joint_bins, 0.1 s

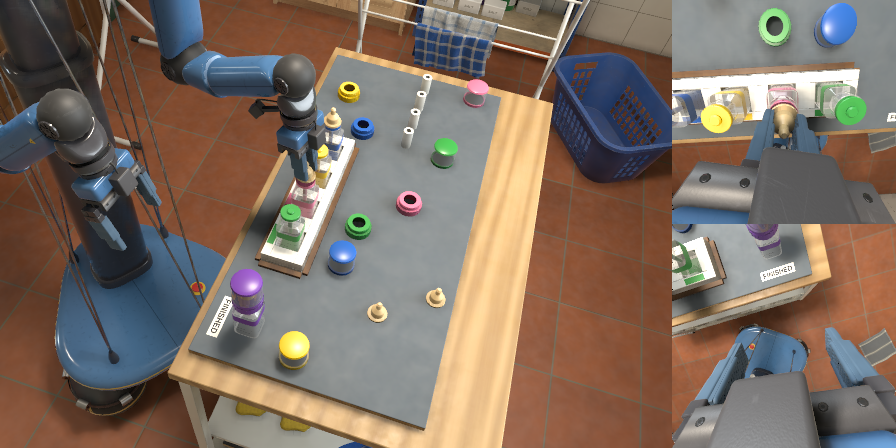R joints -29 -5 138 0 -114 0, 375 -55 1081, 28 16 -95, 48 -88 0, 94. L joints 14 -6 126 -1 -112 7, 394 296 1010, 14 5 -99, 35 -93 0, 24. Torso joints 802. Base. Camera 1055 -232 1950, -44 42 -80, 62 78 7

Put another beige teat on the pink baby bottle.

128 128 128 128 128 128 255 128 127 127 128 131 128 52 128 128 128 128
